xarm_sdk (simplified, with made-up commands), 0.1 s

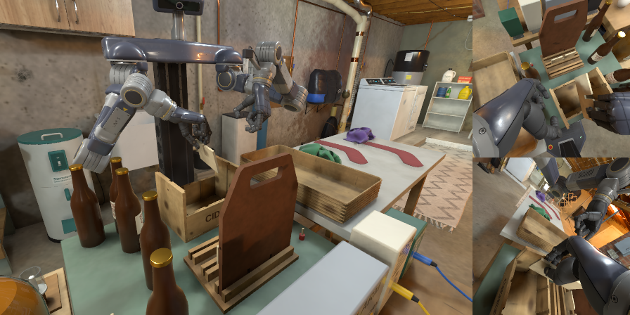R 381 -74 232, 9 27 -96, 9 96 28, 1, tips 15 37 124, 24 52 125, 6 53 125, -10 43 55, -22 42 51. L 432 43 291, -43 -47 -77, -85 -7 52, 26, tips 16 -19 107, 16 -76 108, 6 -43 74, -10 -41 66, -22 -39 59. Base. Camera 1034 -359 463, -78 51 -36, 53 85 3
right.set_servo_cartesian([380.7, -74.1, 231.5, 163.7, 3.3, 173.7])
right.set_gripper_position(7)
right.move_thumb(15.4, 36.9, 123.9)
right.move_index(24.5, 52.3, 125.3)
right.move_middle(5.8, 53.1, 125.0)
right.move_ring(-9.7, 43.3, 55.5)
right.move_little(-22.0, 41.6, 50.8)
left.set_servo_cartesian([431.9, 43.2, 291.4, 145.9, -21.5, -71.2])
left.set_gripper_position(229)
left.move_thumb(16.4, -18.7, 106.7)
left.move_index(16.1, -76.0, 107.8)
left.move_middle(6.0, -43.2, 73.7)
left.move_ring(-10.0, -40.6, 65.8)
left.move_little(-21.5, -38.8, 59.4)
base.move(0.0, 0.0, 0.0)

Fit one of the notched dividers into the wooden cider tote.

right.set_servo_cartesian([380.1, -69.8, 218.3, 167.7, 4.1, 178.0])
right.set_gripper_position(0)
right.move_thumb(17.3, 54.8, 116.5)
right.move_index(21.7, 42.8, 121.4)
right.move_middle(5.3, 44.5, 120.6)
right.move_ring(-9.8, 43.6, 55.3)
right.move_little(-21.7, 41.6, 50.8)
left.set_servo_cartesian([431.6, 60.9, 298.1, 152.4, -22.2, -80.6])
left.set_gripper_position(234)
left.move_thumb(16.5, -18.7, 106.7)
left.move_index(16.0, -76.0, 107.7)
left.move_middle(6.0, -43.2, 73.8)
left.move_ring(-10.0, -40.7, 65.5)
left.move_little(-21.3, -38.8, 59.4)
base.move(-0.1, 0.0, 0.0)
